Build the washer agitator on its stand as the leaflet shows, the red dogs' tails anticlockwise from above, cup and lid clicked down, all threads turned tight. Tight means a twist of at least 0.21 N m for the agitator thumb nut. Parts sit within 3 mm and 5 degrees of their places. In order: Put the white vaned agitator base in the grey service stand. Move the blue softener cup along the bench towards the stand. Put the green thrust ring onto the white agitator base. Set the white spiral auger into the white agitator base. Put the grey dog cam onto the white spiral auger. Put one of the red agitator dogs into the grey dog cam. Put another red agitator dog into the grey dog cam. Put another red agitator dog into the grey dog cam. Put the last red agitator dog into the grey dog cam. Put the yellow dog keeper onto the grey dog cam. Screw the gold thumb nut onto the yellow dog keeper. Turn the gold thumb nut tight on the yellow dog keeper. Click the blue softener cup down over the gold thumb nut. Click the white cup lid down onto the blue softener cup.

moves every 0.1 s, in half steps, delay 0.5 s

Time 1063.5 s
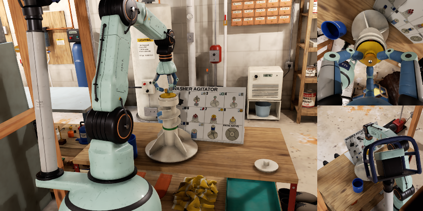C520 R506593557500600500600500494035t500474632i522513632m478512632e468498485

R500500500500392500500
R500500500500390500500
R500500500500390500500
R500500500500392500500
R500500500500392500500
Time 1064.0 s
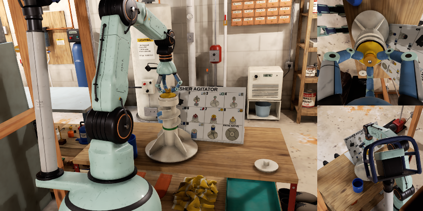C520 R506593557500600500556500583035t500474632i522513632m478513632e468498485

R500500500500390500500
R500500500500392500500
R500500500500392500500
R500500500500392500500
R500500500500400500500
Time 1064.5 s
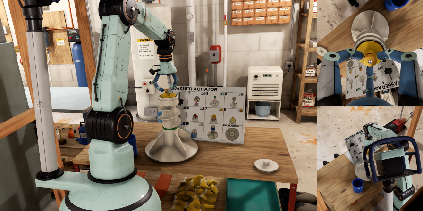C520 R506593557500600500456500590035t500474632i522513632m478513632e468498485

R500500500500438500500
R500500500500478500500
hold
hold
hold
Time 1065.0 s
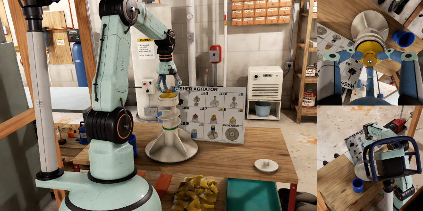C520 R506593557500600500400500500035t500474632i522513632m478513632e469499485

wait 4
Rt500505500i496497500m504498500
hold
Ri496498500m504498500
Rt500503500i496498500m504498500
Rt500501499i497498498m503498498
Rt500505496i491495494m508495494
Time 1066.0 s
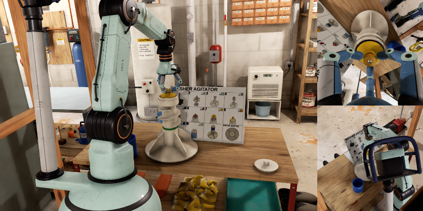C520 R506593557500600500401500490035t500474632i522513632m478512632e469499485

Rt500509494i486492490m513492490
Rt500510494i485492489m514492490
R500500500500528500500t500509495i486492490m513493491
R500500500500574500500
R500498500500606500500t500507496i488493492m511494493
R500500500500616500500t500508495i487493491m512493492
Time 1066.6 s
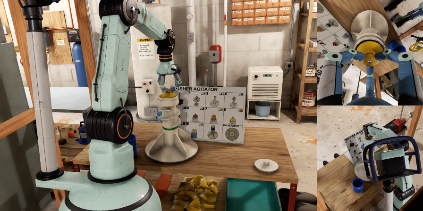C520 R506593557500600500401500490024t500479631i517510632m483510632e469499485

R500500500500616500500t500509495i486492490m514492491
R500498500500616500500t500510494i485491489m515491490
R500498500500618500500
R500500500499618502500
R500500500499616502500
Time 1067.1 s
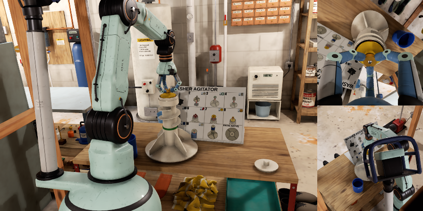C520 R506593557500600500412500548024t500480631i517510632m483510631e469499485

R498498499500616500500
R498498499500616500500
R498500499500616500500
R498500499500618500500
R498498499500616500500
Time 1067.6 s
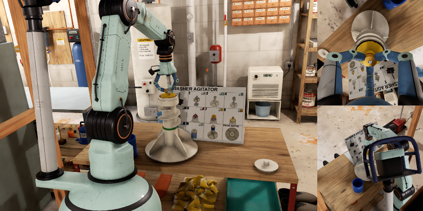C520 R506593557500600500504500600024t500480631i517509632m483510631e469499485

R500498500500598500500
R500498500500566500500
R500498500500544500500t500509495i486492491m512492492
R500500500500536500500t500507496i488494492m510493493
R499500502500536500500t500509495i486493491m511492492
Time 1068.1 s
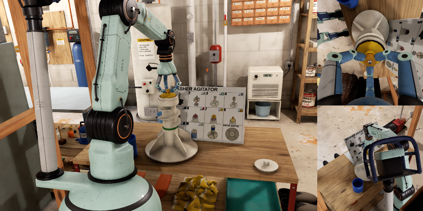C520 R506593557500600500591500541024t500480631i517509632m483510631e469499485

R499500502500536500500t500510494i484492489m513491490
R500500500501536498500m513490489
R500500500501536498500m513489490
R499500502500530500500
R499500502500520500500
